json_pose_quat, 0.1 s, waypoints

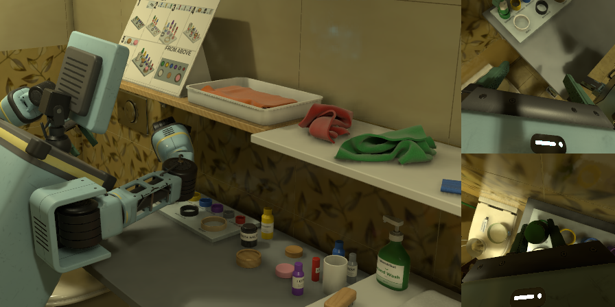R 644 145 85, 44 25 -86, 51 -86 1, 37. L 354 257 206, 35 -51 -79, -82 -58 0, 110. Base. Camera -514 -1551 832, 60 74 -31, 78 -63 0
{"right": {"position": [0.644, 0.145, 0.085], "rotation": [0.065, -0.931, -0.255, -0.254], "gripper": 0.037}, "left": {"position": [0.354, 0.257, 0.206], "rotation": [0.152, 0.840, -0.434, 0.289], "gripper": 0.110}, "base": [0.000, 0.000, 0.000]}

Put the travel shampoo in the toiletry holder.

{"right": {"position": [0.646, 0.144, 0.083], "rotation": [0.065, -0.931, -0.250, -0.256], "gripper": 0.031}, "left": {"position": [0.354, 0.257, 0.207], "rotation": [0.147, 0.839, -0.437, 0.290]}, "base": [0.000, 0.001, 0.000]}
